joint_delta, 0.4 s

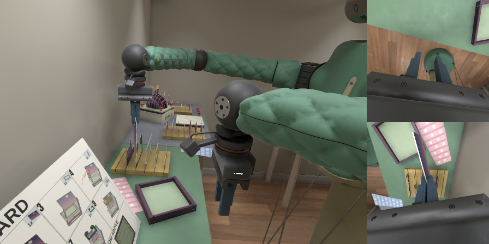R joints 93 28 -90 93 -86 89 -38, 819 -17 268, -1 4 -100, 97 23 0, 1. L joints 99 71 -101 131 -89 86 -120, 577 332 225, 0 0 -100, 0 -100 0, 31. Torso joints 713. Camera 694 681 519, -6 -94 -33, -100 3 8

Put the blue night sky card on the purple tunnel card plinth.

R491446505523503488499499 L501499501500502502500500 T498
